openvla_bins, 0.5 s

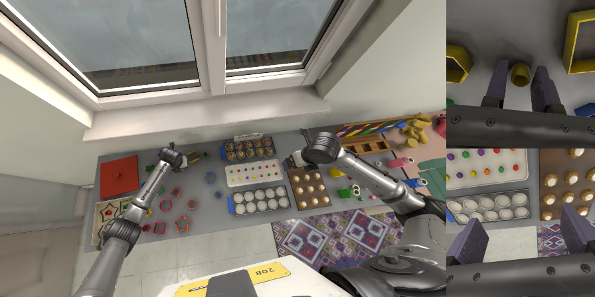R 301 61 623, 0 36 93, 98 -19 7, 94. L -228 101 837, 0 37 93, 99 -13 5, 32. Head -12 69. Camera 839, 0 -36 -93

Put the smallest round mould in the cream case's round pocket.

128 128 128 128 128 128 255 128 127 126 129 128 128 49 128 128
